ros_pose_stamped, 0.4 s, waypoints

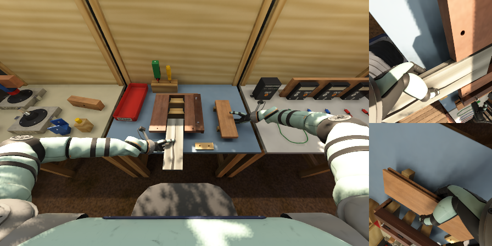R 554 -275 882, 37 93 0, 0 0 -100, 47, tips 13 17 105, 18 77 105, 4 77 105. L 378 56 883, 37 -93 -2, 4 -1 100, 15, tips 12 -26 104, 18 -53 105, 4 -54 105. Base. Head 0 52. Camera 92 -1 1456, 58 0 -82, 0 -100 0
right_pose: {position: {x: 0.5540, y: -0.2747, z: 0.8820}, orientation: {x: -0.694, y: 0.133, z: -0.130, w: 0.695}}
right_gripper: {position: 0.0475}
right_thumb: {thumb_x: 0.0131, thumb_y: 0.0171, thumb_z: 0.1048}
right_index: {index_x: 0.0178, index_y: 0.0770, index_z: 0.1051}
right_middle: {middle_x: 0.0039, middle_y: 0.0775, middle_z: 0.1052}
left_pose: {position: {x: 0.3781, y: 0.0558, z: 0.8835}, orientation: {x: 0.700, y: 0.149, z: 0.118, w: 0.688}}
left_gripper: {position: 0.0149}
left_thumb: {thumb_x: 0.0125, thumb_y: -0.0258, thumb_z: 0.1038}
left_index: {index_x: 0.0178, index_y: -0.0528, index_z: 0.1052}
left_middle: {middle_x: 0.0041, middle_y: -0.0540, middle_z: 0.1054}
base: {forward: 0.0000, left: 0.0000, turn_left: 0.000}
head: {pan: -0.001, tilt: 0.908}

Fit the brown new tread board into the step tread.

right_pose: {position: {x: 0.5533, y: -0.2742, z: 0.8827}, orientation: {x: -0.694, y: 0.133, z: -0.130, w: 0.695}}
right_gripper: {position: 0.0426}
right_thumb: {thumb_x: 0.0131, thumb_y: 0.0210, thumb_z: 0.1048}
right_index: {index_x: 0.0177, index_y: 0.0764, index_z: 0.1053}
right_middle: {middle_x: 0.0039, middle_y: 0.0772, middle_z: 0.1052}
left_pose: {position: {x: 0.3355, y: 0.0561, z: 0.8998}, orientation: {x: 0.699, y: 0.148, z: 0.118, w: 0.690}}
left_gripper: {position: 0.0000}
left_thumb: {thumb_x: 0.0165, thumb_y: -0.0541, thumb_z: 0.0906}
left_index: {index_x: 0.0168, index_y: -0.0319, index_z: 0.0963}
left_middle: {middle_x: 0.0042, middle_y: -0.0419, middle_z: 0.1002}
base: {forward: 0.0001, left: 0.0000, turn_left: 0.000}
head: {pan: 0.001, tilt: 0.906}
